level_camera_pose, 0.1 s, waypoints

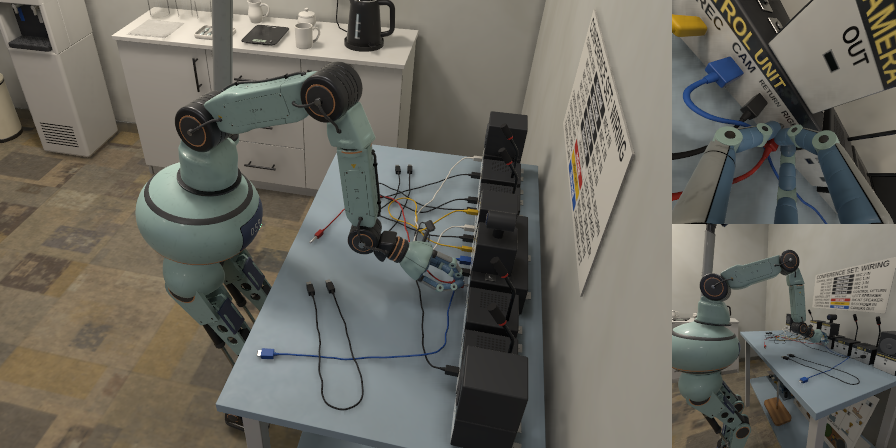R 292 972 1010, 90 38 -21, -4 -40 -92, 1, tips 0 -13 145, -2 -3 138, -4 8 144. Base. Camera 1027, 0 62 78, 100 0 0
R573743502590538479496460408001t500500500i500500500m500500500 B500500500

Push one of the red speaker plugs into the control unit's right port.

R574744502589540479496460408000t500506497i501502502m505491495
